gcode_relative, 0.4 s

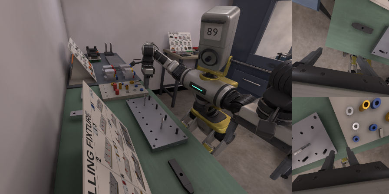R 305 -225 70, 0 1 -100, -26 -96 -1, 38. L 336 391 154, 0 0 -100, 0 -100 0, 110. Base. Camera 702 474 449, -43 -75 -50, -88 47 6

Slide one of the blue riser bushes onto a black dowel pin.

T1 G91 G1 X-5.2 Y-54.6 Z-6.1
